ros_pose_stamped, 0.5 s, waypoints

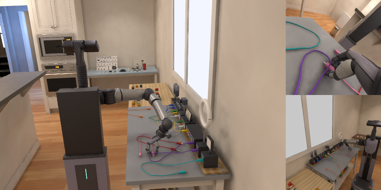R -155 -427 814, -19 0 -98, -1 100 0, 21, tips 12 23 105, 18 56 105, 4 56 105, -10 57 102. Base. Camera -1410 -315 1582, 96 -5 -29, -6 -100 -4
pose: {position: {x: -0.1545, y: -0.4271, z: 0.8136}, orientation: {x: 0.003, y: -0.996, z: -0.001, w: 0.093}}
gripper: {position: 0.0212}
thumb: {thumb_x: 0.0123, thumb_y: 0.0226, thumb_z: 0.1048}
index: {index_x: 0.0180, index_y: 0.0565, index_z: 0.1054}
middle: {middle_x: 0.0038, middle_y: 0.0563, middle_z: 0.1049}
ring: {ring_x: -0.0101, ring_y: 0.0566, ring_z: 0.1020}
base: {forward: 0.0000, left: 0.0000, turn_left: 0.000}

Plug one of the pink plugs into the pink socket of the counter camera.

pose: {position: {x: -0.1538, y: -0.4268, z: 0.8134}, orientation: {x: 0.003, y: -0.996, z: -0.001, w: 0.094}}
gripper: {position: 0.0000}
thumb: {thumb_x: 0.0123, thumb_y: 0.0311, thumb_z: 0.1049}
index: {index_x: 0.0180, index_y: 0.0483, index_z: 0.1055}
middle: {middle_x: 0.0038, middle_y: 0.0481, middle_z: 0.1055}
ring: {ring_x: -0.0101, ring_y: 0.0474, ring_z: 0.1020}
base: {forward: -0.0001, left: 0.0000, turn_left: 0.000}
